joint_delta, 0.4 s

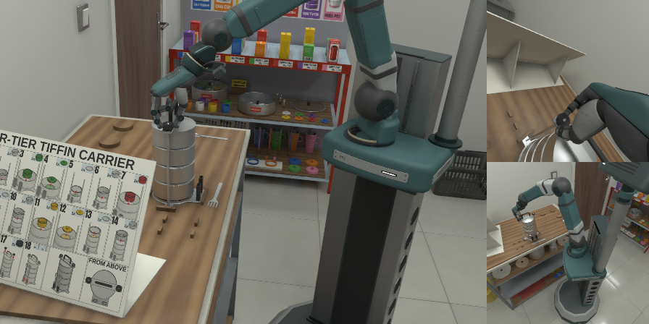R joints 39 13 108 21 2, 501 -335 1148, 2 1 -100, 76 -65 1, 11, tips 14 28 124, 15 64 125, 7 44 66. Torso joints 701. Base. Camera 1325 459 1620, -74 -51 -45, -59 80 6

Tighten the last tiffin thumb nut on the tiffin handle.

R518476566415801503t500497500i500503500m500500501 B500500500
